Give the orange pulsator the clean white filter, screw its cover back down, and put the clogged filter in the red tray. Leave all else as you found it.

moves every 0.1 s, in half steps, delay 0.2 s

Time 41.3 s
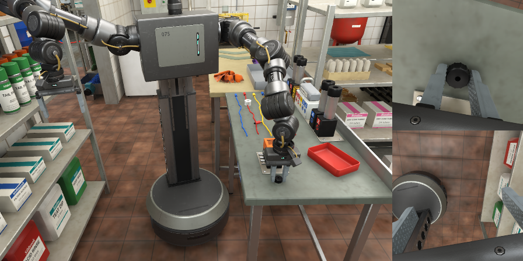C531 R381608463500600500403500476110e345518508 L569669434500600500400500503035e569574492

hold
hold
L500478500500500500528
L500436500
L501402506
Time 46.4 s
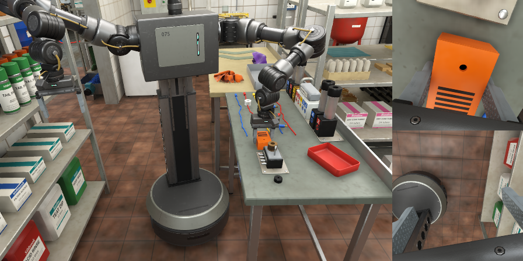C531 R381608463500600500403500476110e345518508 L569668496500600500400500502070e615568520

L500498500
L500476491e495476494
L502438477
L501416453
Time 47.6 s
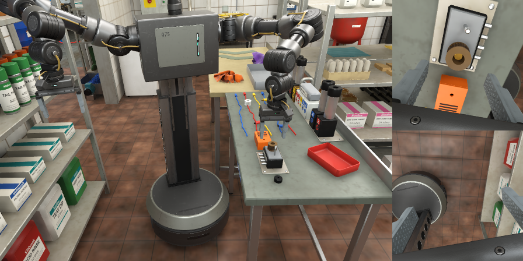C531 R381608463500600500403500476110e345518508 L570643466499600500400499502058e604550511

hold
L500500500
hold
hold
L500530500
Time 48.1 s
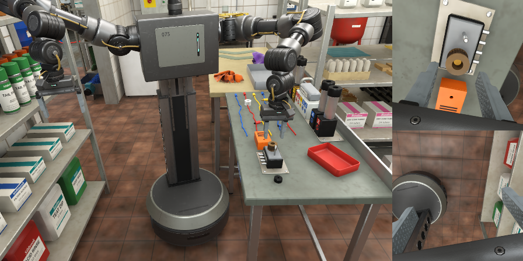C531 R381608463500600500403500476110e345518508 L570643465500600500400500502050e604550511

L500556500
L501560502
L500540500
L500522500
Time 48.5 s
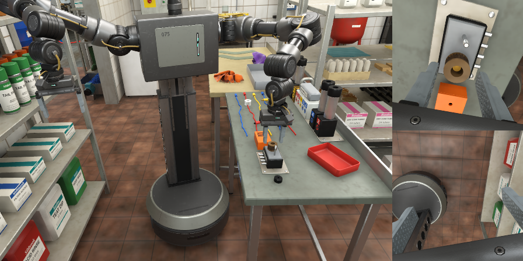C531 R381608463500600500403500476110e345519508 L570651465500600500400500502050e603556509

L501510502
hold
hold
L500500500500500500480
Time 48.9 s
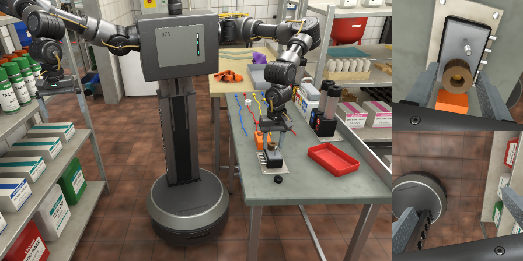C531 R381608463500600500403500476110e345519508 L570654465500600500400500502050e603558509

hold
hold
hold
hold
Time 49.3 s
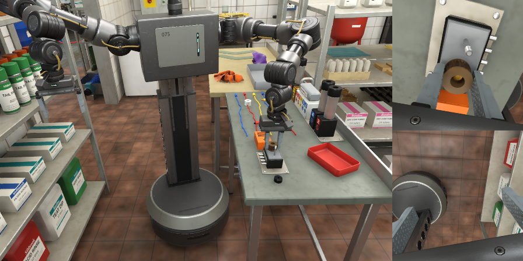C531 R381608463500600500403500476110e345519508 L570654465500600500400500502034e603558509

hold
L498480501
L503460501e503468505
L517442498
L538442497
L572472492
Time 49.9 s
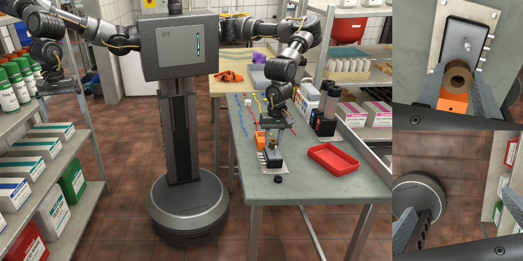C531 R381608463500600500403500476110e345518508 L571648465500600500400500502034e604553510

L599506485
L616528483
L619530484e519512517
L617526485
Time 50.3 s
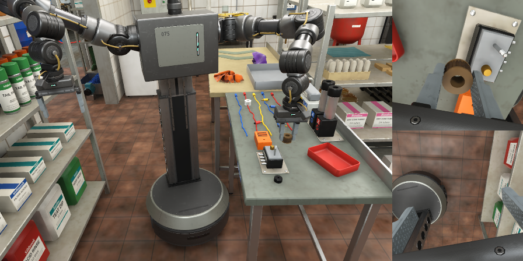C531 R381608463500600500403500476110e345518508 L589646463499600500400499502034e609553515

L616524486
L615526484
L612526483
L594522488
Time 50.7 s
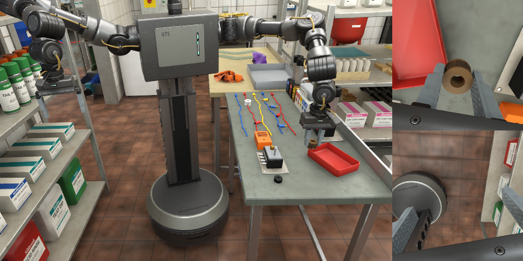C531 R381608463500600500403500476110e345518508 L612652460499600500400499502034e610557516

L569518491
L535510494
L514502497
hold
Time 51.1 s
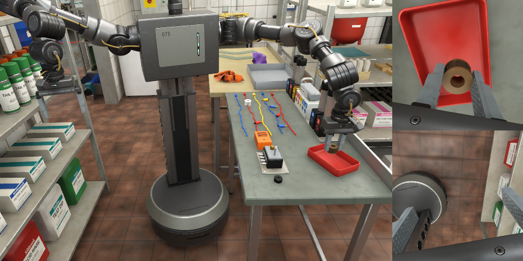C531 R382608463500600500403500476110e345518508 L627655458499600500400499502034e607562513

hold
hold
L498532501e497530495
L498560501e489556492
L499562503e489556492
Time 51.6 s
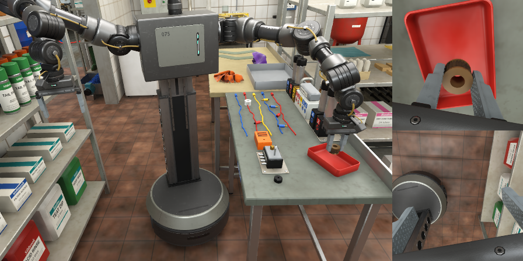C531 R381608463500600500403500476110e345518508 L627655458500600500400500502034e607564512

L502540499
L502520499
L500510500499502498516
hold
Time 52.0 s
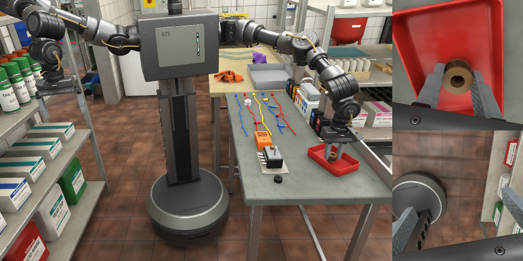C531 R382608463500600500403500476110e345518508 L627666458500600500400500502034e605572511

L498502501500500500500
hold
hold
hold
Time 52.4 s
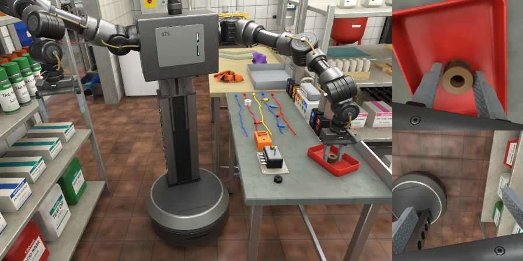C531 R381608463500600500403500476110e345518508 L627667458500600500400500503050e605573511

hold
hold
L498454501
L491414504500502500500
L468404520500510500500
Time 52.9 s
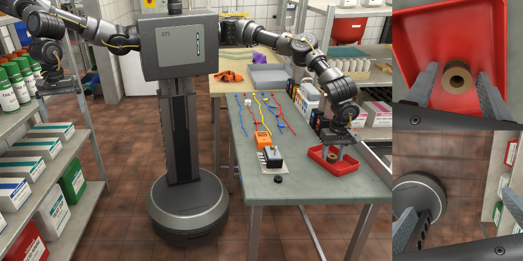C531 R381608463500600500403500476110e345518508 L627665458500600500400500503050e606571512

L437432540500518500500
L416466552500524500500e546458553
L405492555500526500500e534476542
L399508558503528501500e523490529
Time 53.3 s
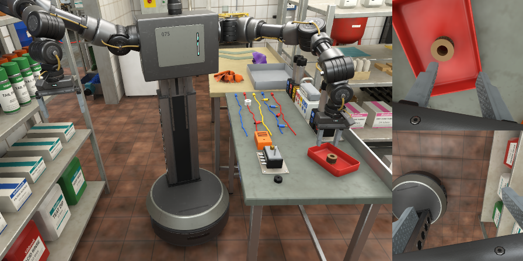C531 R381608463500600500403500476110e345518508 L616650464500600499401501513050e615559521

L397510559501528502500e513498518
L398512561501528502500
L398510561501528502500
L400512560503526501500
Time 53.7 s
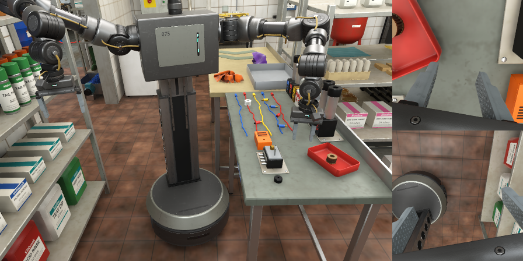C531 R381608463500600500403500476110e345518508 L596651475501600499405501532050e619557526

L399510558503526501500
L398510556501528502500
L399510558501528502500e474508468
L399510558501528502500e465506459
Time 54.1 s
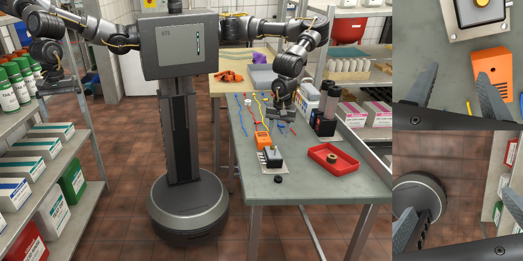C531 R381608463500600500403500476110e345518508 L576654487500600500413500549050e617559523

L405510555500526500500e457508452
L423506544500520500500e459506457
L446506531501514502500
L473504518501508502500
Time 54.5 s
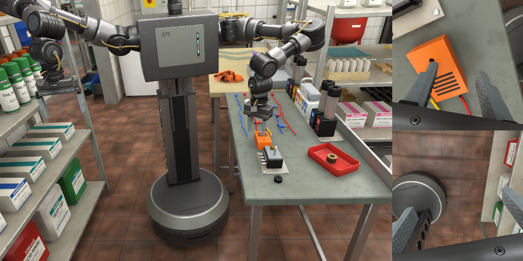C531 R381608463500600500403500476110e345518508 L557655497501600499423501564050e609560514

L490500507
hold
L500500500
hold
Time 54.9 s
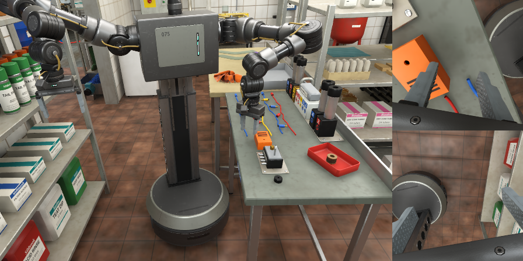C531 R381608463500600500403500476110e345518508 L554656500500600500425500567050e607561512

hold
hold
B498500506
B494500517
B490500531
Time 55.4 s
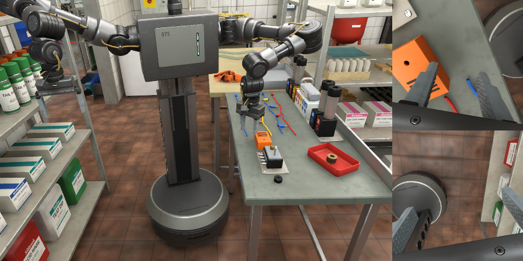C531 R381608463500600500403500476110e345518508 L554656500500600500425500566050e607561513

R504498503 B486499544
L504500505500500500500 B482499555
R504498500 B479499563
B476499569
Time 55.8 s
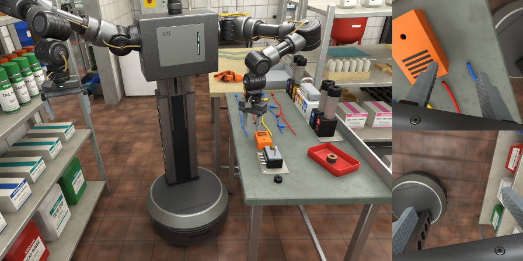C531 R392608458500600500406500467110e353518498 L560656512500600500419500559050e613561534

B474498575
B473498579
B473498582
B473498580
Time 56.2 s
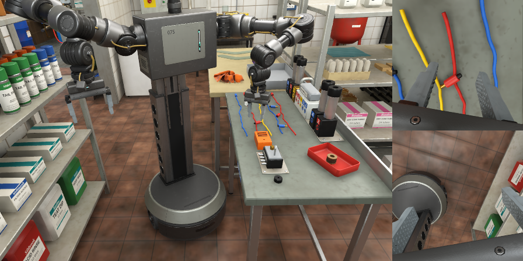C531 R416608453500600500415500448110e370518484 L570656540500600500409500541050e617561574

B475498576
B476498571
B477499569
B481499556
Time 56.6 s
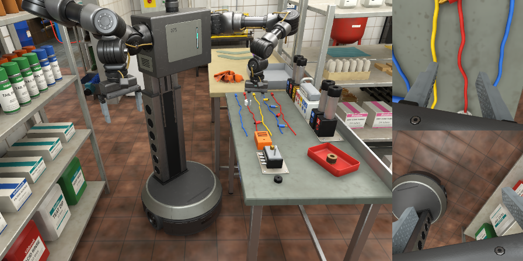C531 R443608454500600500428500430110e392518473 L573656573500600500402500520050e612561616

B485499545
B489500534
R498502496 L500500496 B493500521
hold
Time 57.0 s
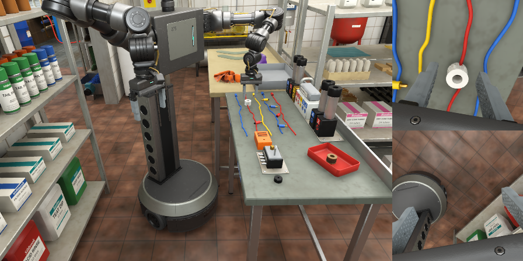C531 R461608458500600500440500420110e405518469 L571656596500600500400500504050e604561641

R497500499 L498500496
hold
hold
hold
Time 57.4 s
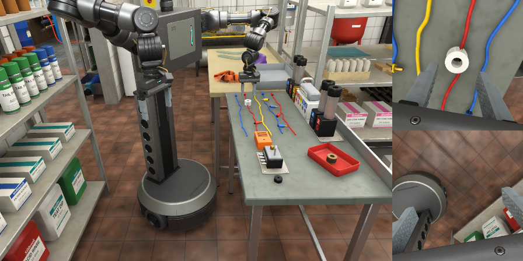C531 R464608458500600500442500418110e407518469 L570656599500600500400500502050e602561643

hold
L501532502
L502562504
L502564504
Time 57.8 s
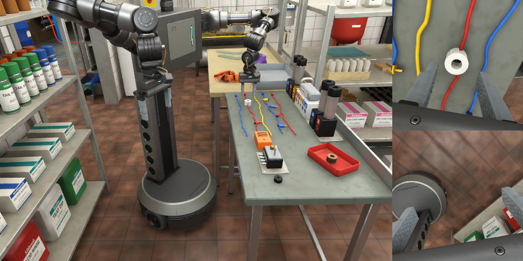C531 R464608458500600500442500418110e406518469 L570656599500600500400500502050e603562643

L503540501
L500520500
L498512501
hold
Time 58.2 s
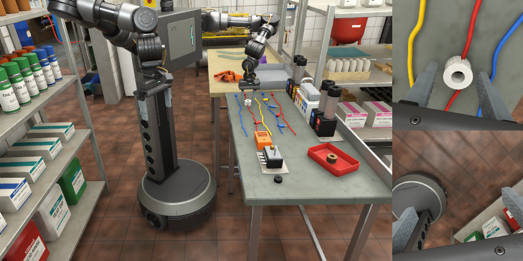C531 R464608458500600500442500418110e406518469 L571667599500600500400500502050e602570642

hold
hold
L500498500500500500480
hold
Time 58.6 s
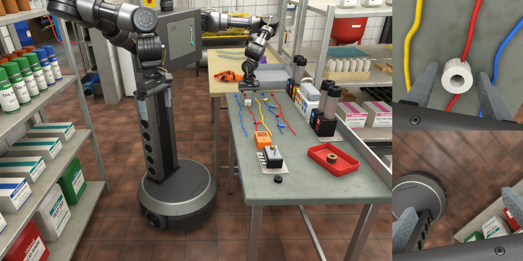C531 R464608458500600500442500418110e406518469 L571668599500600500400500502050e602571643

hold
hold
hold
hold
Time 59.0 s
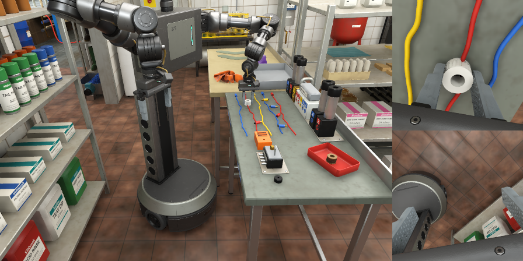C531 R464608458500600500442500418110e406518469 L571668599500600500400500502034e602571642

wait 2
L500454500
Re500500500 L500412500e503428507
L500398500e503414510
L498420501
L498454501
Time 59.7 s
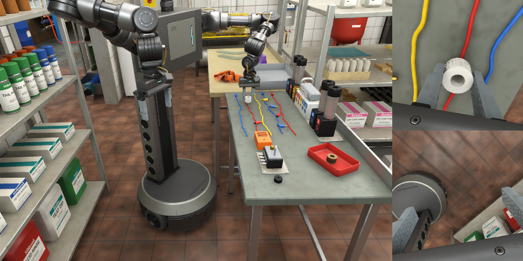C531 R464608458500600500442500418110e406518469 L571657599500600500400500502034e603560644

L501484502
hold
hold
hold
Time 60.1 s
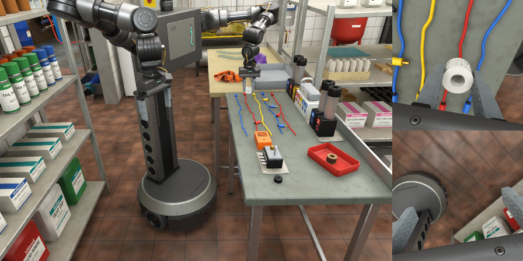C531 R464608458500600500442500418110e406518469 L571649599500600500400500502034e602555644

B501500497
B504500489
B508500476
R499502498 L501500497 B512500463
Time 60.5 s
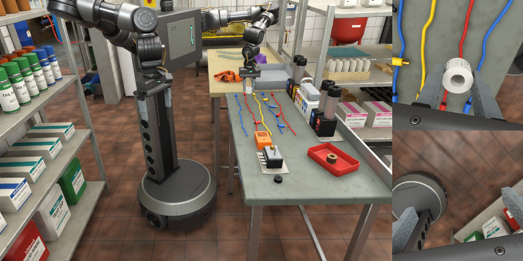C531 R463608458500600500442500419110e406518469 L571649598500600500400500502034e603555642

R498502496 B516499451
B520499440
R497500499 L498500496 B523499432
B525498426
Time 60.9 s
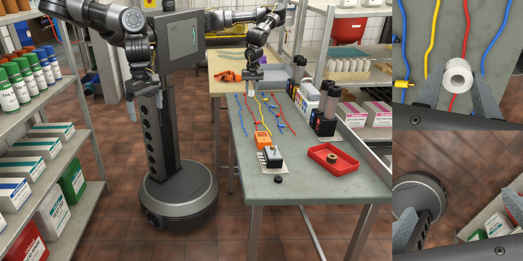C531 R450608455500600500433500426110e392518473 L573649582500600500401500513034e611555619

R498500501 B527498421
L500500500 B528498418
L499498498 B529498415
B527498418
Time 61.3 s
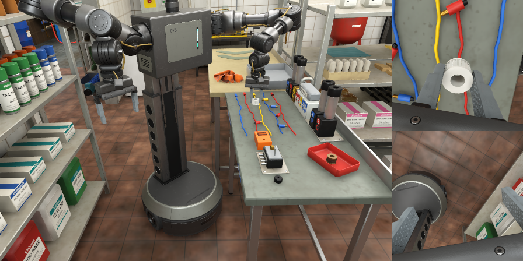C531 R426608453500600500419500441110e372518483 L572649552500600500406500534034e617556579

B525498423
B522498430
R499498503 B520499438
B517499448
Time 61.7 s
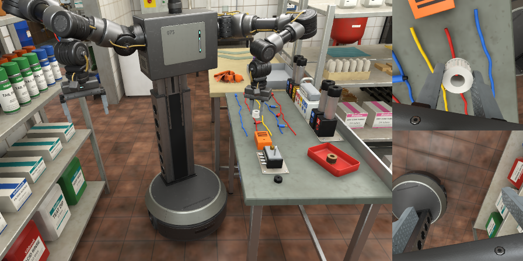C531 R399608456500600500408500461110e353519498 L564649519500600500416500554034e614555537

L501500502 B514499460
R504500500 B510499471
L502500504 B505500485
R504498500 L504500505
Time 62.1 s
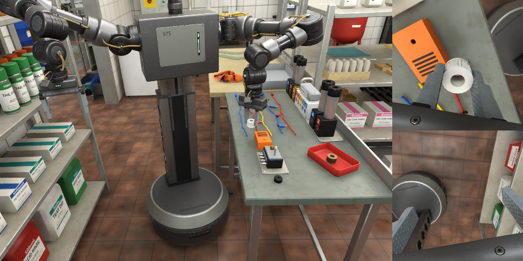C531 R383608462500600500403500475110e345519508 L555649501500600500424500565034e608555514

hold
hold
L500500500
hold
